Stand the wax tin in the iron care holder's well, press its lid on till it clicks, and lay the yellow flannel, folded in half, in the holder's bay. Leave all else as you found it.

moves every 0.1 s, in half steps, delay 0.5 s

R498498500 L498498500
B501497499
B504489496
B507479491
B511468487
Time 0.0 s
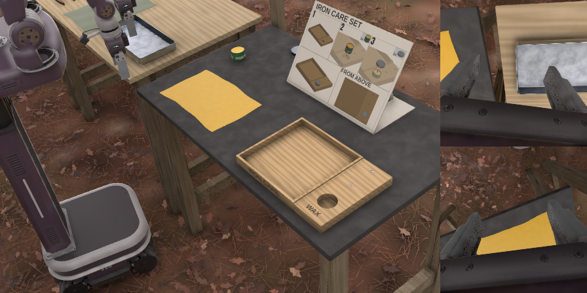C540 R381745650499600500463500593094e359622639 L378746723499600500463500593094e343629718

B514458483
B517449480
B519443477
B520439475
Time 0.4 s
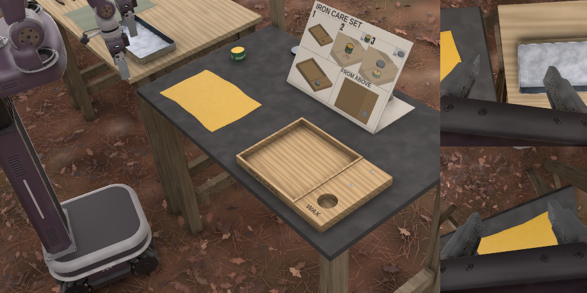C540 R384744644499600499464500593094e361622635 L382746718500600499464501593094e347629714

B521437474
B521436474
B520438475
B519441477
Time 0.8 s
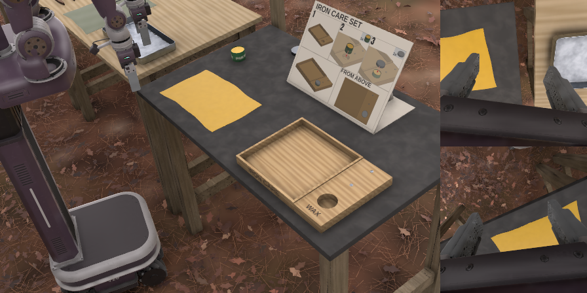C540 R397745623499600500469500595094e374622614 L399746697499600500469500595094e364629694

B518446479
B516454481
B513463484
B509473489
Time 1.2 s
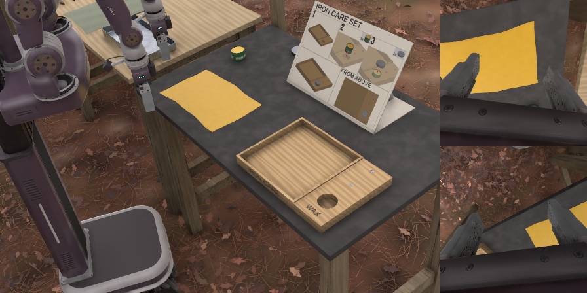C540 R412745594499600500477500597094e388622587 L419746667499600500476500597094e384629667

B506484494
B504493497
B509496497
B521493495
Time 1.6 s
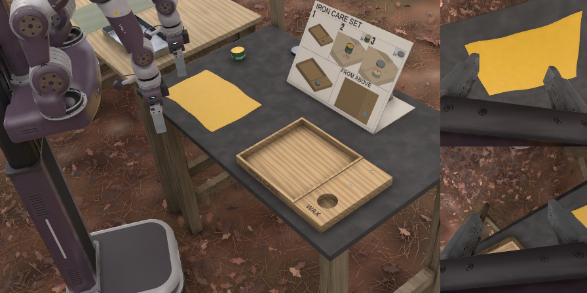C540 R422745569499600500483500598094e397622565 L434746641499600500483500598094e398628646

B535488491
B546484488
B554481486
B558479485
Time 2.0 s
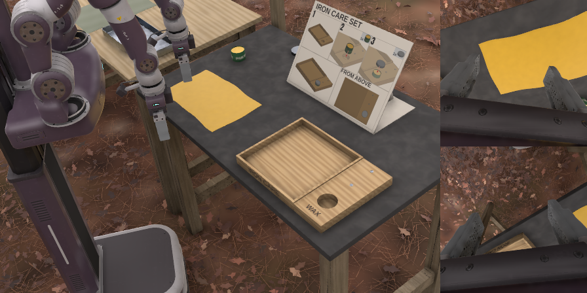C540 R424744566500600500484500599094e400622560 L437746639500600500484500599094e402629641

B557479485
B552481486
B545484488
B534488491
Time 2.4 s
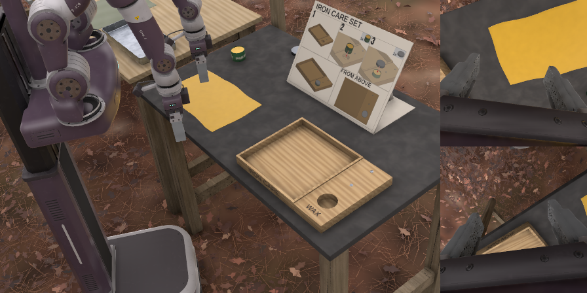C540 R442745560499600500487500599094e418622555 L457746632499600500487500599094e423629636

B521492494
hold
hold
hold
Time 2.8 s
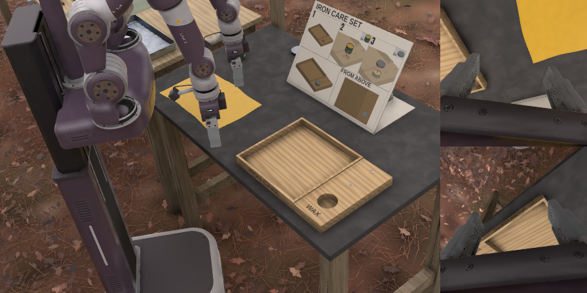C540 R465745551499600500491500600094e439622548 L483746623499600500491500600094e447628628

hold
hold
hold
hold
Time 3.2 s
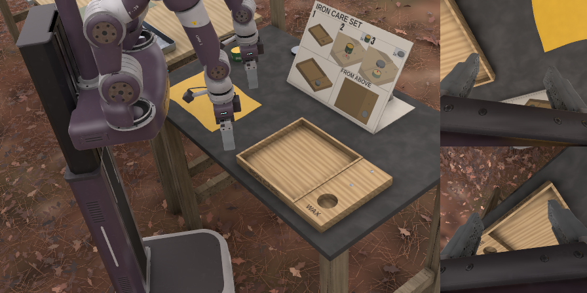C540 R468744549499600500492500600094e444622545 L487746620499600500492500600094e453628626

hold
hold
hold
L495506531500496500500
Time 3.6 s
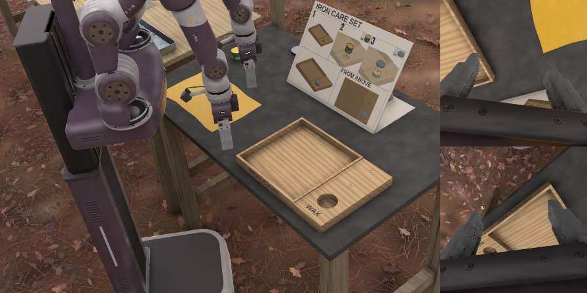C540 R469745549499600500492500600094e445622546 L488746620499600500492500600094e453629626

L492514563500490500500
L487520588500486500500
L484522600500486500500
L482524606502486500500
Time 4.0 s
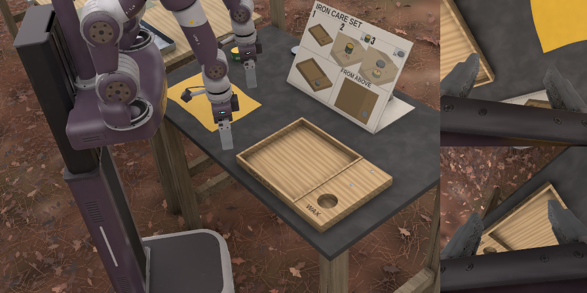C540 R469744549499600500492500600094e444622546 L488746620499600500492500600094e453629626

L482524606502484500500
L482524606502484500500
L484522606502484500500
L484524606502484500500
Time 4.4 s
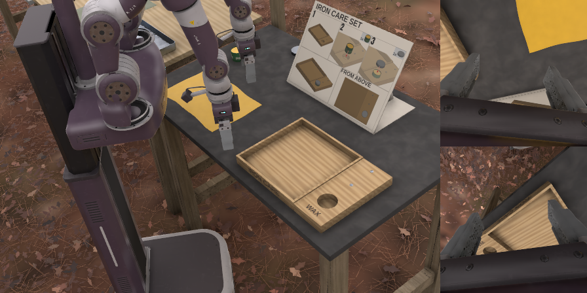C540 R469745549499600500492500600094e444622546 L486750637499600499483501599094e455630636

L482524606504484500500
L482522608504484500500
L484522606502484500500
L482524606502484500500
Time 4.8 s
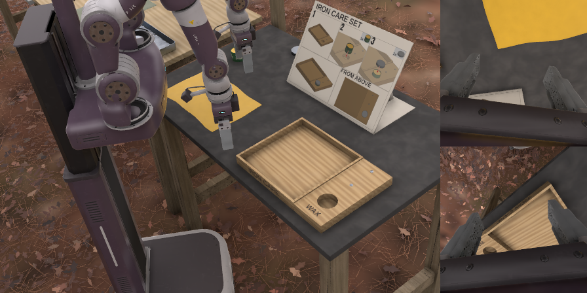C540 R469745549499600500492500600094e444622546 L483755659499600499472501596094e456634651

L482524606504484500500
L484522606504484500500
L484522604502484500500
L484522604502484500500
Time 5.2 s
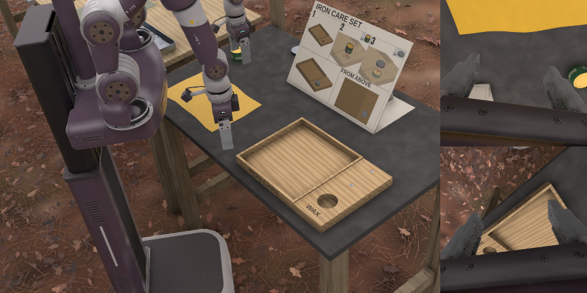C540 R469744549499600500492500600094e444622546 L479762684500600498460501592094e454640666

L484520600502486500500
L486516584504488500500
L488512561504490500500
L493506533
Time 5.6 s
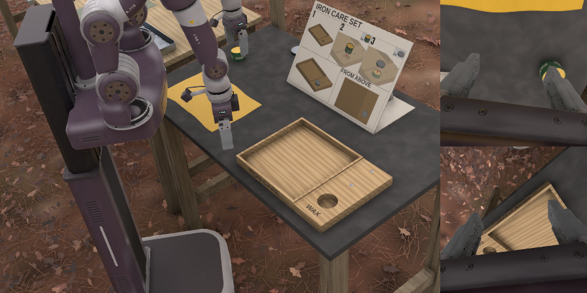C540 R469744549499600500492500600094e444622546 L476766704500600499451501587094e451648680

L497500510
hold
hold
hold
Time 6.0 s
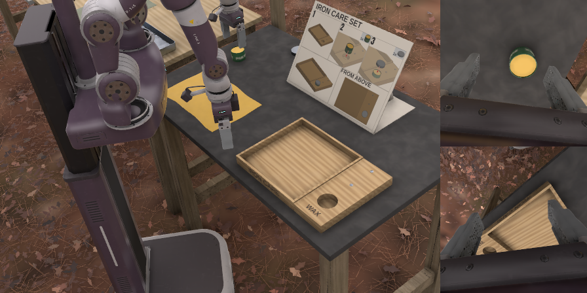C540 R469744550499600500492500600094e444622546 L473771721500600499443501582094e448656690

hold
L498496498
hold
L500496496
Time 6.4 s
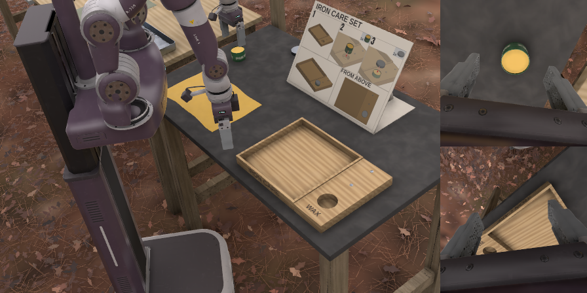C540 R469744549499600500492500600094e444622546 L473771723500600500442500582094e447657690

hold
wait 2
L503522508500500500491
L508546517500500500488
L508554517
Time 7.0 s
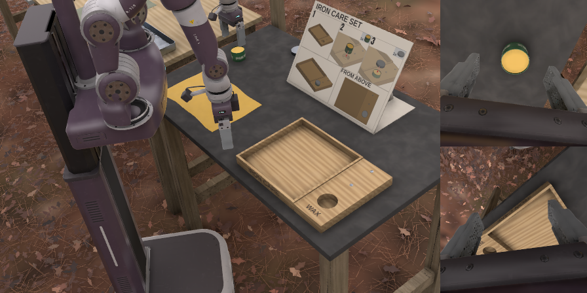C540 R469744549499600500492500600094e444622546 L473771723500600500442500582094e447657690

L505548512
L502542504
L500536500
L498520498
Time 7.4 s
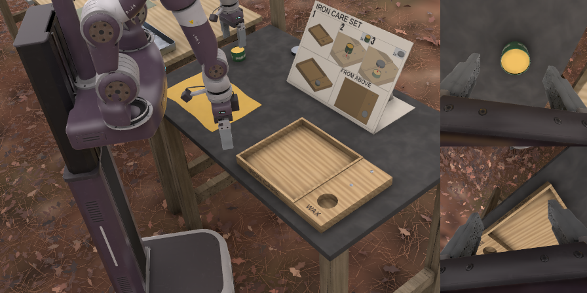C540 R469744549499600500492500600094e444622546 L475777725500600500442500582082e448662692

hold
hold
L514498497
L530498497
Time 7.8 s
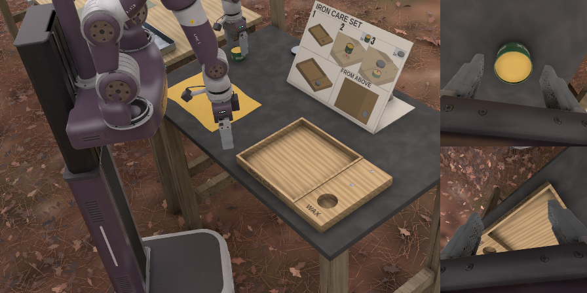C540 R469744549499600500492500600094e444622546 L475786726500600500442500582082e450672694

L534498501
L533498507
L531496511
L527496511
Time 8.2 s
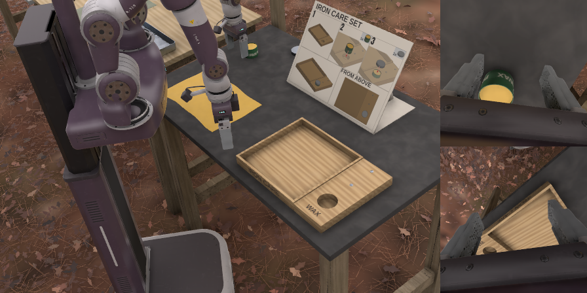C540 R469744549499600500492500600094e444622546 L477786726500600500442500582082e450673694

L515496507
L504498502
hold
hold
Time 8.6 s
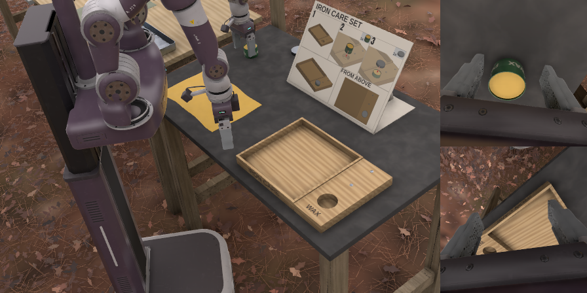C540 R469744549499600500492500600094e444622546 L484786728500600500442500582082e453677693

L498496498500500500460
L498498498500500500460
L498498498500500500460
L498498498500500500490
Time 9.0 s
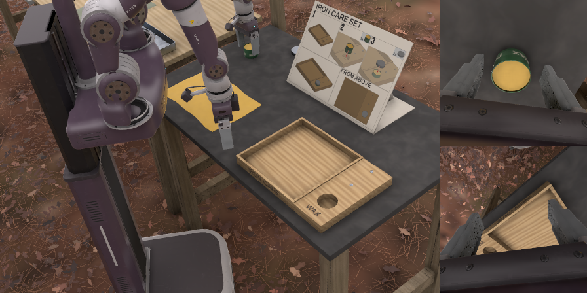C540 R469744549499600500492500600094e444622546 L486786729500600500442500582082e454679693

L498494498500500500490
L498468498500500500490
L500436498
L499416490
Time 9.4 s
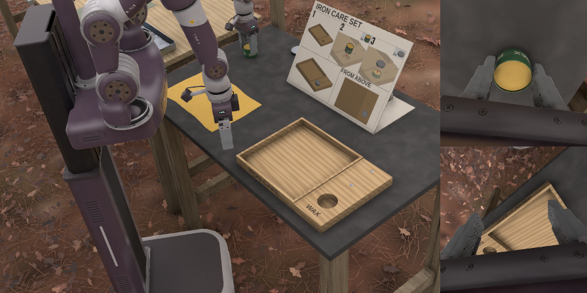C540 R469744549499600500492500600094e444622546 L486786729500600500442500582053e454679693

L502414478
L505430447500508500500
L510452417500516500500
L514472396498520500500
L515484388498520500500
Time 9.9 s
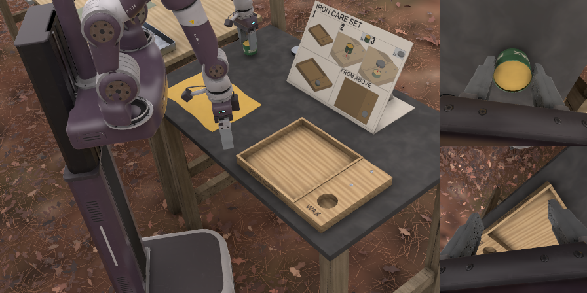C540 R469744549499600500492500600094e444622546 L486776729500600500442500582053e453669691

L515490386498518500500
L515492386498518500500
L515492386498520500500
L513490384500520500500
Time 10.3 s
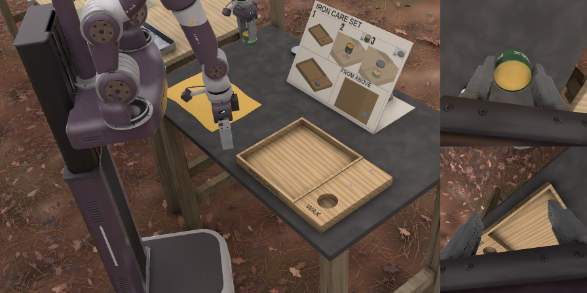C540 R469744549499600500492500600094e444622546 L488766716500600501449500586053e455655682

L513490384500520500500
L515490384498518500500
L515490384498518500500
L515492384498520500500
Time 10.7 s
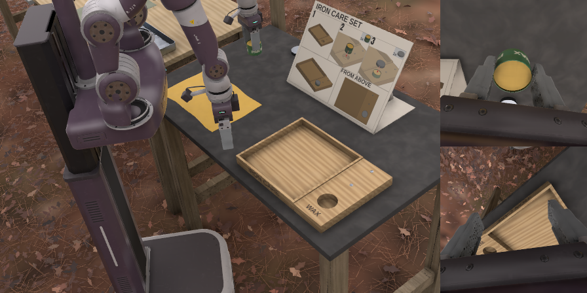C540 R469744549499600500492500600094e444622546 L492764690500600500463500593053e459648669

L515492386498520498500
L515490386498518498500
L513490384498518500500
L513490384498520500500
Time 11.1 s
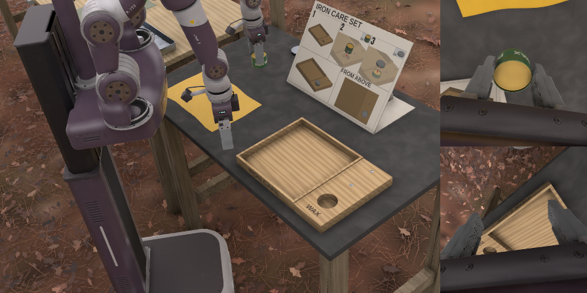C540 R469745549499600500492500600094e444622546 L495763669500600501474499597053e463644654

L515492386498520498500
L515492386498520498500
L515490386498518500500
L515490386498518500500
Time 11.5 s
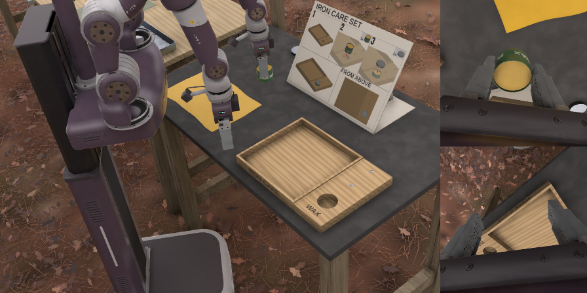C540 R469745549499600500492500600094e444622546 L498761646500600501488499599053e465643639

L515490386498520500500
L513492386498520498500
L513492386498518498500
L513490390498518500500
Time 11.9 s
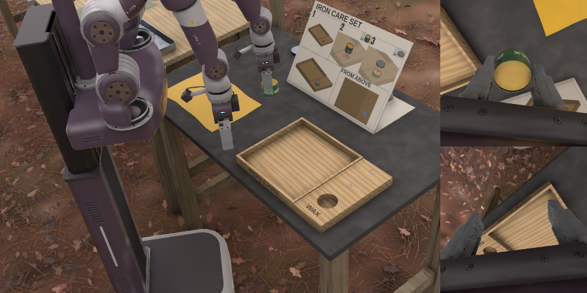C540 R469745549499600500492500600094e444622546 L502760619500600501504499600053e465644624

L511490408498516500500
L507494431498512498500
L504496463
L501496488
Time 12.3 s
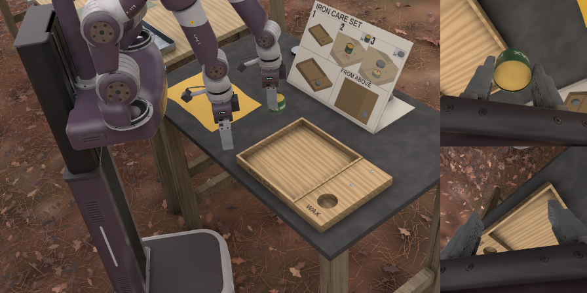C540 R469745549499600500492500600094e444622546 L505759598500600501516499599053e464647610

hold
hold
hold
hold
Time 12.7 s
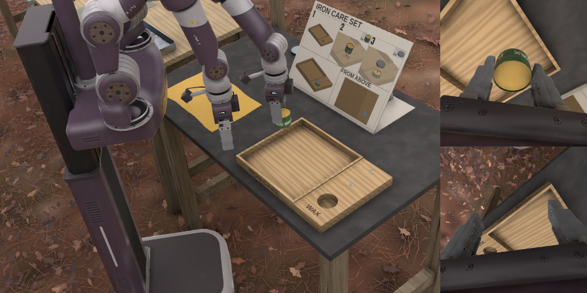C540 R469745549499600500492500600094e444622546 L508758581500600501526499597053e464651602

L498498502
hold
L496498504
hold
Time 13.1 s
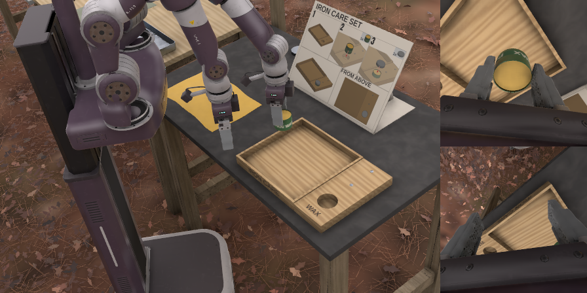C540 R469745549499600500492500600094e444622546 L508758580500600500526500597053e464651602

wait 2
B503498498
B510491491
B520482481
B530472472
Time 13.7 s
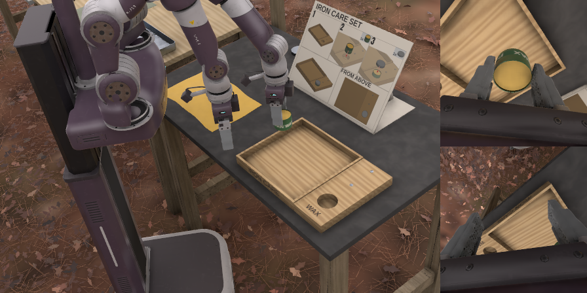C540 R469745549499600500492500600094e444622546 L508758581500600500526500597053e464651603

B537465465
B542460460
B544458458
B544459459
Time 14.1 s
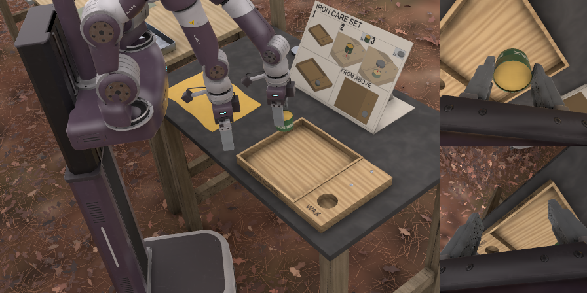C540 R471744545500600499495500600094e448622541 L511757575501600500528500596053e469651597

B540462462
B534468468
B525476476
B515486485
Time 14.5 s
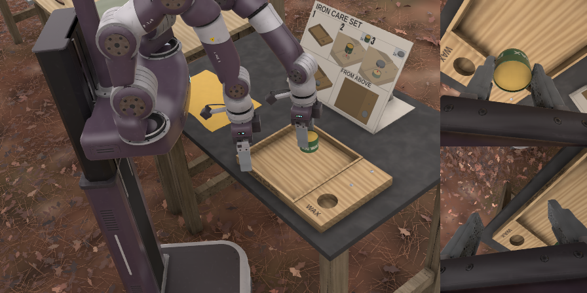C540 R486745519499600500506500600094e460622520 L528758545500600500539500592053e487651573

hold
hold
L497496506
hold
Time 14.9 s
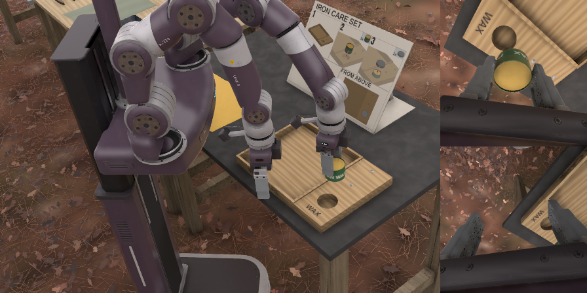C540 R494745497499600501516499599094e469622501 L539758519500600501548499588053e501650551

hold
hold
hold
hold
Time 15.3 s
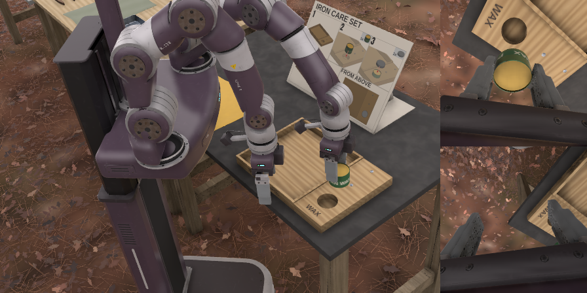C540 R494744497499600500517500599094e469622499 L539757518500600500549500587053e502650549

L485520510
L475544512
L469560515
L469562515
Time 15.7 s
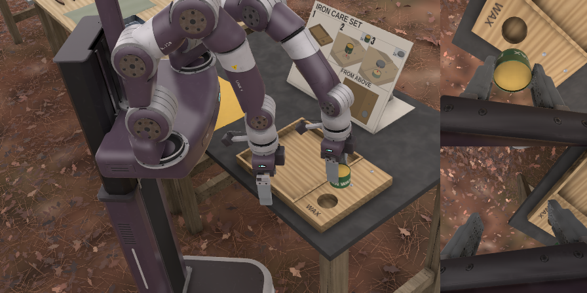C540 R495745495499600500517500599094e470622498 L540758517500600500549500587053e502651549

L475552514
L483538510
L489530507
L494526503
